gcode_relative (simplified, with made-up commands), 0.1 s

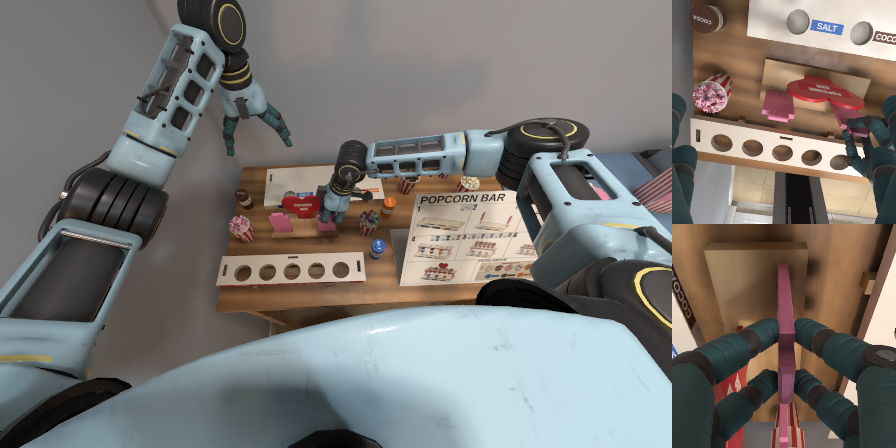R 449 -67 119, 5 25 -97, -98 18 0, 4, tips 19 -8 131, 19 12 131, -19 10 131, -19 -10 131. L 566 67 317, 0 0 -100, 0 -100 0, 112, tips 19 66 131, 19 -66 131, -19 -66 131, -19 66 131. Base. Head -13 62. Camera 118 -15 686, 46 -11 -88, -22 -97 0

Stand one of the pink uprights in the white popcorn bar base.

T1 G91 G1 X0.3 Y-0.3 Z5.3 A0.0 B0.0 C0.0 S0.0
